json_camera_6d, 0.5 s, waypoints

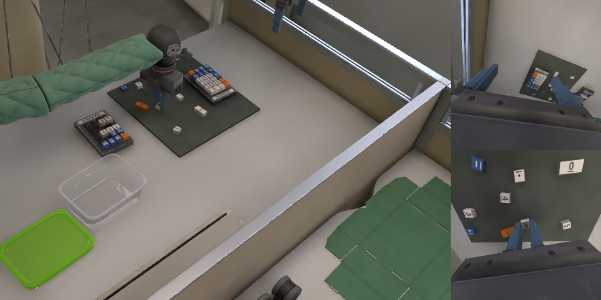R -184 -133 1553, -14 68 72, 82 48 -30, 16. L 170 -352 1491, -14 68 72, -61 51 -61, 110. Camera 1088, 13 -69 -72
{"right": {"position": [-0.184, -0.133, 1.553], "rotation": [0.552, -0.550, 0.627, 0.823, 0.481, -0.302], "gripper": 0.016}, "left": {"position": [0.170, -0.352, 1.491], "rotation": [0.782, 0.518, -0.346, -0.609, 0.513, -0.605], "gripper": 0.110}}

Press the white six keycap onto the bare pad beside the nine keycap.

{"right": {"position": [-0.267, -0.106, 1.484], "rotation": [-0.169, -0.729, 0.663, 0.976, -0.032, 0.213], "gripper": 0.011}, "left": {"position": [0.169, -0.353, 1.490], "rotation": [0.782, 0.518, -0.347, -0.609, 0.514, -0.604], "gripper": 0.110}}
